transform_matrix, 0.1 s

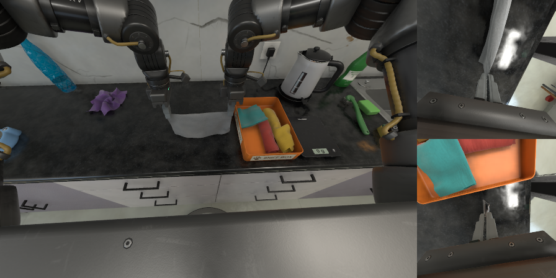R 507 -110 129, -11 0 -99, -99 -1 11, 2. L 507 131 129, -11 0 -99, -99 -1 11, 2. Base. Head -3 56. Camera 121 -4 522, 56 -3 -83, -5 -100 0
right matrix: 0.007 -0.994 -0.110 0.507 -1.000 -0.007 -0.004 -0.110 0.003 0.110 -0.994 0.129; gripper: 0.002
left matrix: 0.009 -0.994 -0.111 0.507 -1.000 -0.009 0.004 0.131 -0.005 0.111 -0.994 0.129; gripper: 0.002
base: 0.000 0.000 0.000
head: -0.054 0.979

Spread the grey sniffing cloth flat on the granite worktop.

right matrix: 0.008 -0.988 -0.153 0.483 -1.000 -0.007 -0.002 -0.109 0.000 0.153 -0.988 0.136; gripper: 0.000
left matrix: 0.009 -0.988 -0.155 0.483 -1.000 -0.008 -0.002 0.133 0.001 0.155 -0.988 0.136; gripper: 0.000
